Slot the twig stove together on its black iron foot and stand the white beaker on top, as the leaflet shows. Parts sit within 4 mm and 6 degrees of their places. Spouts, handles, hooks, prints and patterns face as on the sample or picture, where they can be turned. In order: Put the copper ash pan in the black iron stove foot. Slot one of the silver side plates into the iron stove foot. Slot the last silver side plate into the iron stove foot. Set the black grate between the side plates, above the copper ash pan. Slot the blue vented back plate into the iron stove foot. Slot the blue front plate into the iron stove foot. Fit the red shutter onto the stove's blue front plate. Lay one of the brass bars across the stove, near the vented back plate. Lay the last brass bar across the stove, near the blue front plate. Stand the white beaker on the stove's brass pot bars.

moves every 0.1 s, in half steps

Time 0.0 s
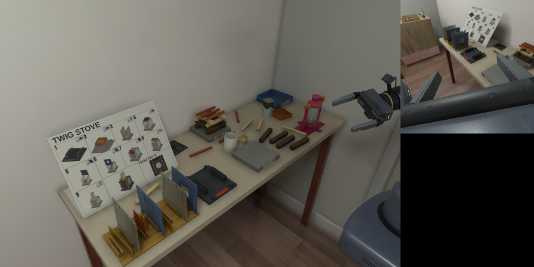C533 R616616454405528489481474595110e654530415

hold
B504500501
B513502503
B526504506
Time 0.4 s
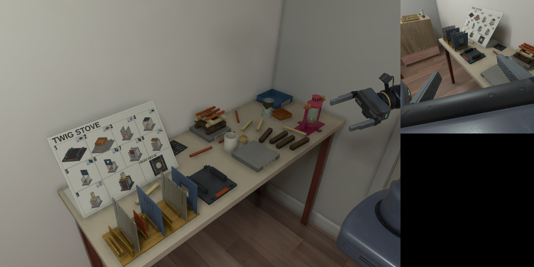C533 R614616456405528489481473594110e652530416

B539505508
B549507511
B556508513
R498500499 B560509513
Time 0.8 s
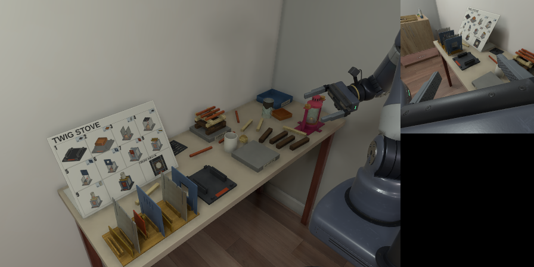C533 R594616472405528485477474594110e636530431

B561508513
B560509514
B555508513
B548507511
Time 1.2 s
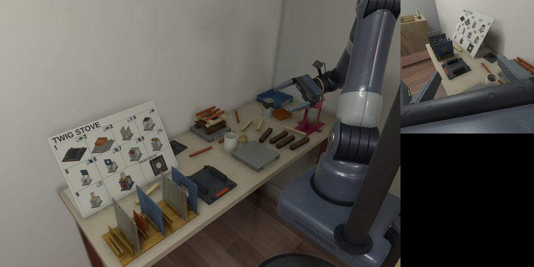C533 R574616486406528482474474593110e615530449

B541505509
B529504506
B516502504
hold
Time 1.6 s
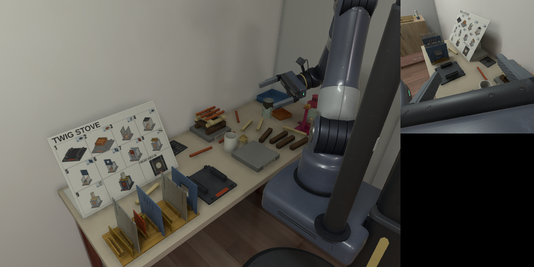C533 R562616495406528480472474592110e604530459

hold
hold
hold
hold
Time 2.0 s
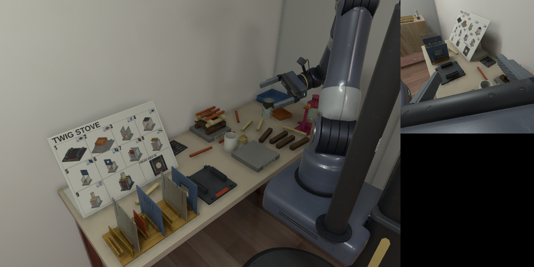C533 R563616494406528480472474592110e604530458

hold
hold
R505504510
R511510524497502497500
R519520546492504491500
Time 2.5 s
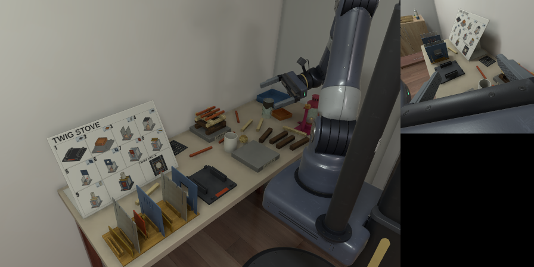C533 R563616496406528480472474592110e605531461

R529530563488506484460
R533540569482508478460
R535544569480512475460
R534542567481516473460
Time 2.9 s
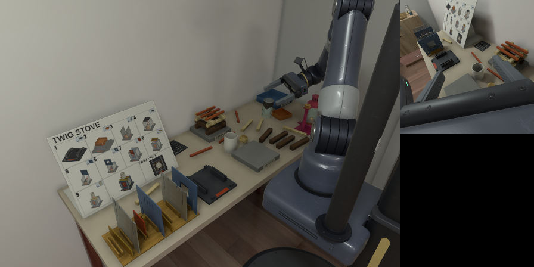C533 R571625511411540481475491596091e608536470

R536542566481518473460
R535540563481518473460
R535538561483518474460
R534538559483520474460
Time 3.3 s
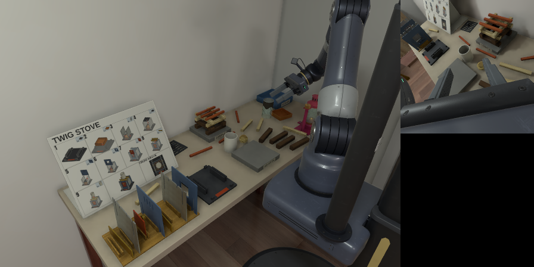C533 R579634525418555485488509599055e610541477

R536538559483522474464
R537536557485522474500
R537536557485522474500
R535536555487524475500
